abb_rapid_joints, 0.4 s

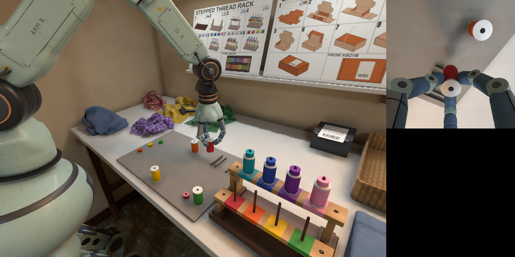R joints 28 34 103 6 37 -33, 428 -234 873, 0 0 -100, 100 1 0, 22, tips 0 -19 146, 17 9 146, -17 9 146. Torso joints 274. Base. Camera -17 -615 1228, 62 64 -46, 69 -72 -8
MoveAbsJ [27.6,33.6,102.6,6.3,36.6,-32.7], vmax, fine, tool0;
g_MoveTo 22.2;
Set_thumb [0.0,-18.6,146.0];
Set_index [16.8,9.2,146.4];
Set_middle [-17.1,9.4,146.1];
Set_torso [274.3];
Set_base [0.0,0.0,0.0];

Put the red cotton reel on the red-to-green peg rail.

MoveAbsJ [37.9,27.5,106.7,7.6,39.7,-43.9], vmax, fine, tool0;
g_MoveTo 7.4;
Set_thumb [0.0,-10.3,142.4];
Set_index [5.3,2.9,140.8];
Set_middle [-5.9,3.3,140.6];
Set_base [-0.1,-0.1,0.0];
